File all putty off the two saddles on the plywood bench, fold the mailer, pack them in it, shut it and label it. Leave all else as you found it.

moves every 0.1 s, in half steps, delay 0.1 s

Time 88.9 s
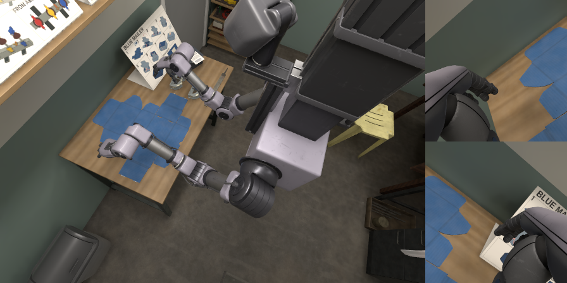C564 R464723443500600500408500539096t515488623i526605624m505606625r484606622l460602603e542717396 L420731339500600500592500461096t515512623i526395624m505394625r484394622l460398603e512718313

hold
E510493
E535478
E565458
E586445
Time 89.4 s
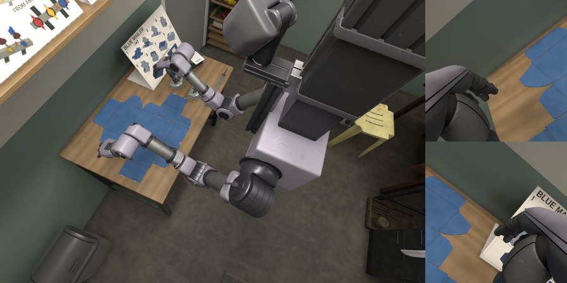C564 R464723443500600500408500540096t515488623i526605624m505606625r484606622l460602603e542717396 L420731339500600500592500461096t515512623i526395624m505394625r484394622l460398603e512718313

E586445
E564459
hold
hold
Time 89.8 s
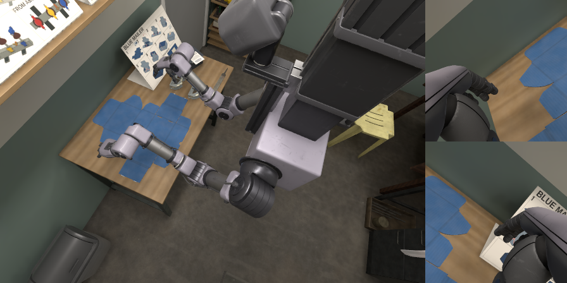C564 R464723443500600500408500540096t515488623i526605624m505606625r484606622l460602603e542717396 L420731339500600500592500461096t515512623i526395624m505394625r484394622l460398603e512718313

hold
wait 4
Lm500502500
Lm500519499r501511501l501502501
Lm500544485r504542494l505524507
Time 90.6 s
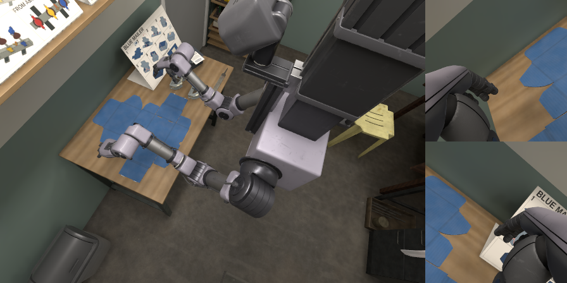C564 R464723443500600500408500540096t515488623i526605624m505606625r484606622l460602603e542717396 L420731339500600500592500461096t515512623i526395624m505394625r484394622l460398603e512718313

Li500501500m500555462r505563467l511553495
Lm500541456r503550447l512560467
Lm500517469r501522458l507538454
Lr500504480l501510466
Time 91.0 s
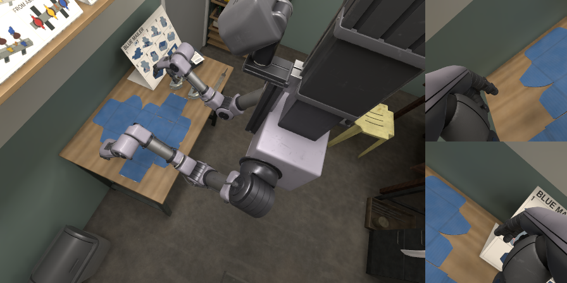C564 R464723443500600500408500540096t515488623i526605624m505606625r484606622l460602603e542717396 L420731339500600500592500461073t515512623i526396625m505453591r489457590l472452597e512718313

Lm500501494r500501493l499498485
Lm500500496r500500495l500499494
Lr500499496 B500501498
B499502492
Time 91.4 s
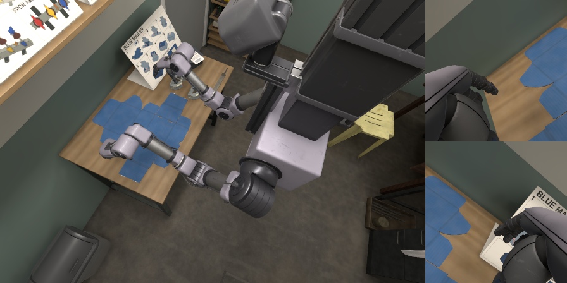C564 R464723443500600500408500540096t515488623i526605624m505606625r484606622l460602603e542717396 L420731339500600500592500461071t515512623i526396624m505457576r489461568l473462561e512718313

Ll500500499 B499504483
B499506474
B498508466
B497509458
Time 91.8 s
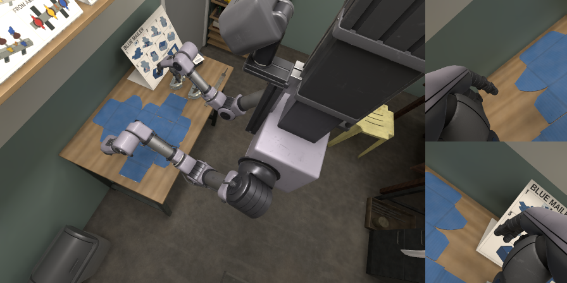C564 R469723446500600500410500544096t515488623i526605624m505606625r484606622l460602603e545717396 L421731344500600500590500456071t515512623i526396624m505456575r489460566l473462560e511718314

B497511451
B497513445
B497514438
B497515435
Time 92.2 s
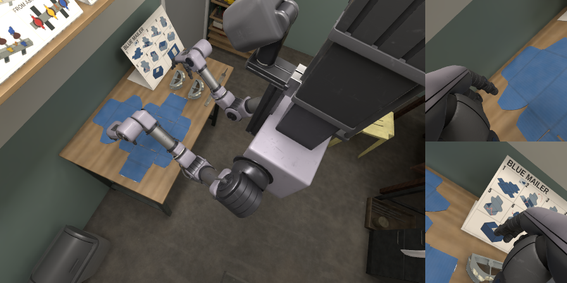C564 R487723456500600500418500557096t515488623i526605624m505606625r484606622l460602603e555717395 L424731362500600500582500443071t515512623i526396624m505456575r489460566l473462560e510718319

B497516430
B496517427
B496518423
B496519420
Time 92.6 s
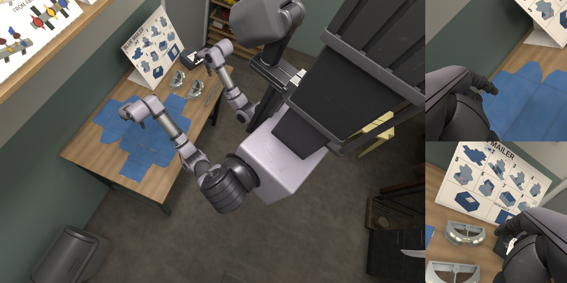C564 R515723465500600500432500573096t515488623i526605624m505606625r484606622l460602603e569717390 L434731387500600500569500427071t515512623i526396624m505456575r489460566l473462560e508718326

B497519420
B497518420
B496518421
B496518423
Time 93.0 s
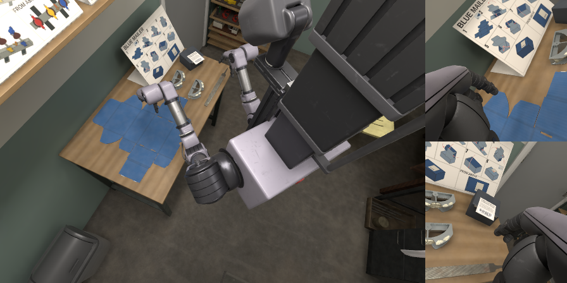C564 R549723467500600500452500588096t515488623i526605624m505606625r484606622l460602603e583717382 L451731412500600500548500412071t515512623i526396624m505456575r489460566l473462560e508718335

B496517425
B497516429
B497516430
B497515435
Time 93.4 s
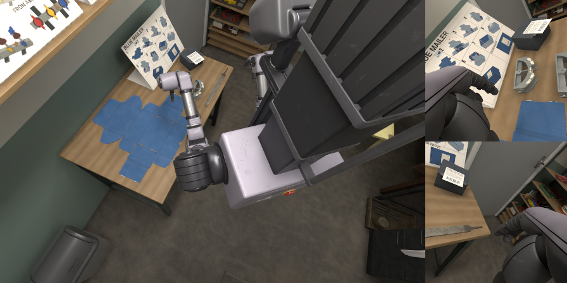C564 R581723462500600500473500596096t515488623i526605624m505606625r484606622l460602603e594717371 L473731430500600500527500404071t515512623i526396624m505456575r489460566l473462560e510718343

B497513443
B497512448
B497510456
B498508464
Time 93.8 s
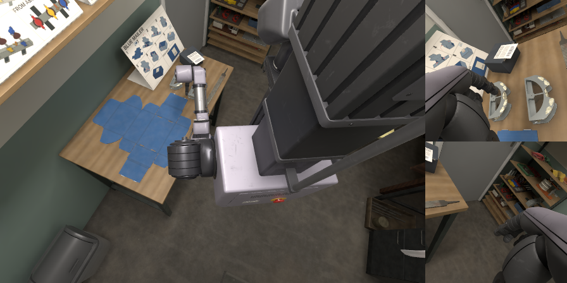C564 R605723452500600500491500600096t515488623i526605624m505606625r484606622l460602603e600717361 L492731441500600500509500400071t515512623i526396624m505456575r489460566l473462560e513718348

B498507471
B499505478
B499503487
hold
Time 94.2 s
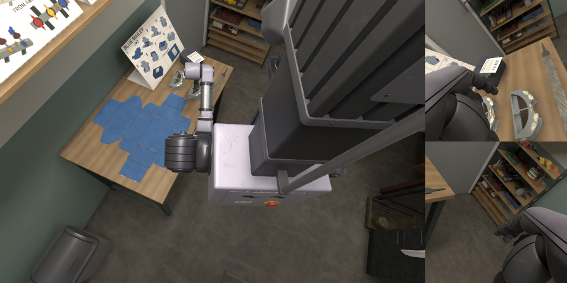C564 R616723446500600500501500600096t515488623i526605624m505606625r484606622l460602603e603717355 L503731445500600500499500400071t515512623i526396624m505456575r489460566l473462560e515718351

hold
hold
hold
R498502500502500500500 L500500504i500501501
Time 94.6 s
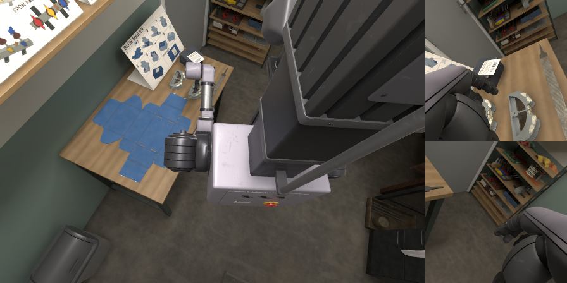C564 R616723445500600500502500600096t515488623i526605624m505606625r484606622l460602603e603717355 L504731446500600500499500400071t515512623i526396624m505456575r489460566l473462560e515718351

R482514506514494506500t500503501i500497501m500496500r500496500l501497501 L504500520496502494500t500497501i500504501
R464524513524488512500t500507501i499493501m500493500r501493500l501495503 L509500538490504490500t500496501i499508502m500500499
R458518515528484512500t500510501i499490501m500490500r501490500l501493503 L513494546490506490500t500486503i499517503m500500497r500500498l500500498
R458508515530482512500t500511500i499490500m500489500r501490500l501494503 L519486548492508490500t500499500i500499500m500501500r500499500l500501500
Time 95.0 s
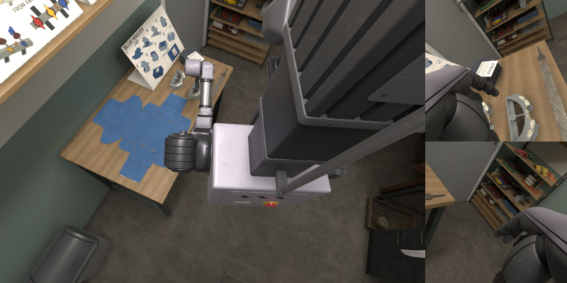C564 R612726447496599509497491600096t515491624i526602626m505603625r484602622l461599605e602720350 L505731450504600496497496400067t515510624i525400626m505456574r489460566l473462560e512716356

R460502513530480512500t500510500i499490500m500489500r501490500l501495502 L523482546494510492500t500502500m500500501r500500501l500500501
R460498511530480512500t500510500i499490500m500489500r501490500l501494502 L523480544494510494500r500500501l500500501
R460494509530482512500t500511500i499490500m500489500r501489500l502492502 L525478542496510496500
R460492507530480512500t500511500i499490500m500489500r501489500l502491501 L527476540498510496500
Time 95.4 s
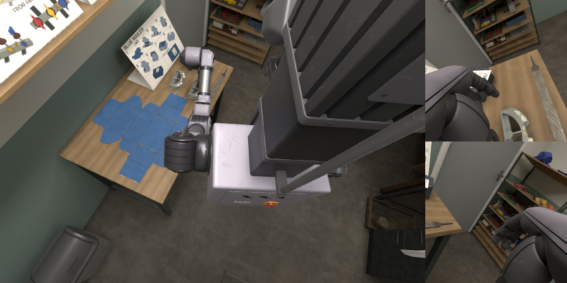C564 R603727451485594530485468593069t515504624i524588626m505589625r485589622l463591608e601724343 L510728460509599490490491401065t515508624i525400626m505456574r489460566l473463560e510707367

R460492505530480512500t500511500i499489500m500489500r501489500l502490501 L529476538498510496500
R460492505530482512500t500510500i499489500m500489500r501489500l502490500 L529474538500508498500
R458490503530482514500t500509500i499489500m500489500r501489500l502490500 L529472538502508500500
R458490501530482514500t500508500i499494500m500495500r500495500l502490500 L528472534504510502500
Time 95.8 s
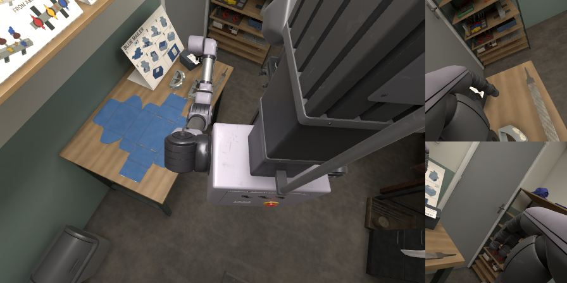C564 R593724453472584547476446581042t515518624i523575626m505575625r487575622l465579609e601726337 L516722468510599487482489402065t515508624i525399626m505456574r489460566l473463560e511698375

R456494501530482514500t500503500i500496500m500496500r500496500l501495500 L530470534504510502500
R454496503530482514500t500503500l501496500 L530470534504510502500
R450500503530482516500t500502499i500497499 L531470536506510502500
R448508503530484518500t500510498i500494498m500497499 L531472536508508504500
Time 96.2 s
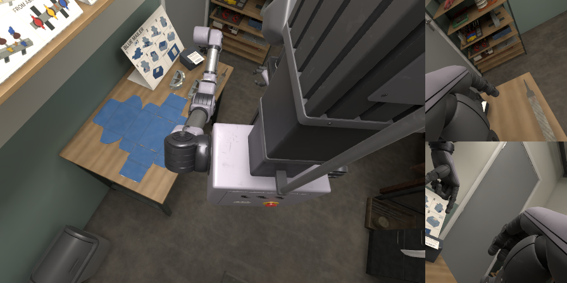C564 R583722454458568560472427563028t515524624i522568626m505568625r487568622l467570609e602728333 L522716476508599488475491404065t515508624i525399626m505456574r489460566l473463560e513688381

R444516505530484518500t500501500i500501500m500500499 L528474534510508506500
R440520509528482518500m500501500 L528472534512508506500
R444518513528482518500i500503501 L524474534514506506500
R446514513528484520500i500501500 L522478532514506506500
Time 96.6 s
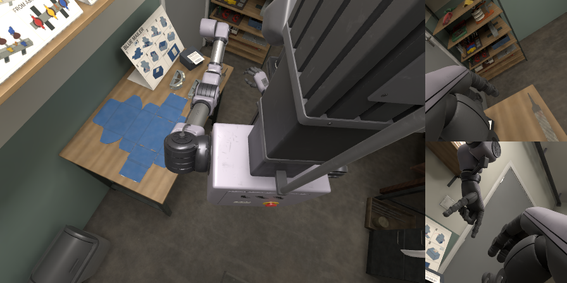C564 R570724455443547567476412541024t515528624i522567625m505567625r487568622l467569609e603728334 L528710484504600495469496405065t515508624i525399626m505456574r489460566l473463560e516678385

R456502515530488520500 L514486520510504504500
R472488516532494520500
R490476518532500520500
R502472518528504518500
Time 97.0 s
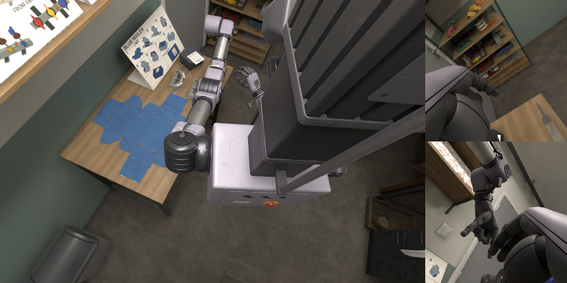C564 R560724458433523571487403519026t515526624i522567625m505568625r487567622l467569609e606724343 L531707488501600501466502406065t515508624i525399626m505456574r489460566l473463560e517673387

R504480512518504512500
hold
R498500500
hold
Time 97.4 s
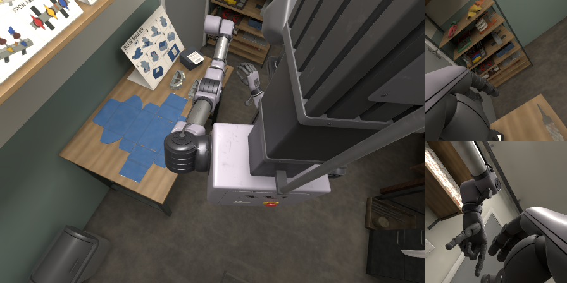C564 R561719461434507575495400505026t515526624i522567625m505568625r487567622l467569609e607721349 L531707488501600502466502406065t515508624i525399626m505456574r489460566l473463560e517674387

hold
R500506500 L500506500
R500514500e500514500 L500514500e500514500
R500524500e500528498 L500524500e500526500
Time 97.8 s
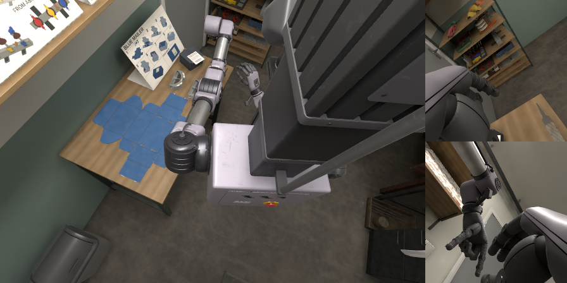C564 R560720461433507574496400505026t515526624i522567625m505568625r487567622l467569609e607720350 L531707488501600502466502406065t515508624i525399626m505456574r489460566l473463560e517674387

R500534498e500538498 L500532500e500534500
R500540498e500538500 L500538500e500538500
R500548500e500538504 L500548500e500544498
R500550502e500538504 L500550500e500544498
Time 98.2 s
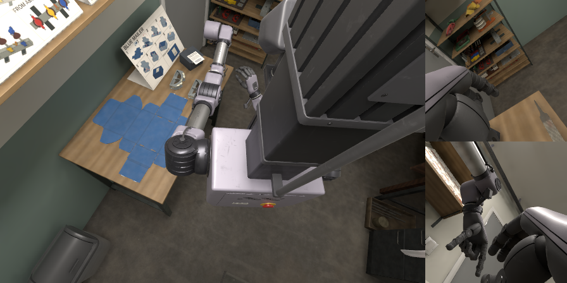C564 R560727461433507574496400505026t515526624i522567625m505568625r487567622l467569609e607728350 L531714488501600502466502406065t515508624i525399626m505456574r489460566l473463560e517681387

R500546500e500540502 L500548500e500544498
R500542500e500542500 L500544500e500544500
R500540500e500542500 L500540500e500542500
R500542500e500542500 L500540500e500542500
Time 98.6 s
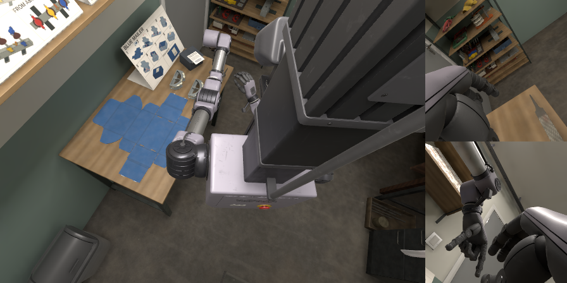C564 R560737461433507574496400505026t515526624i522567625m505568625r487567622l467569609e607736350 L531725488501600502466502406065t515508624i525399626m505456574r489460566l473463560e517691386

R500540500e500542498 L500538500e500540500
R500540500e500540500 L500540500e500540500
R500544500e500540500 L500542500e500542500
R500540500e500540500 L500540500e500542500
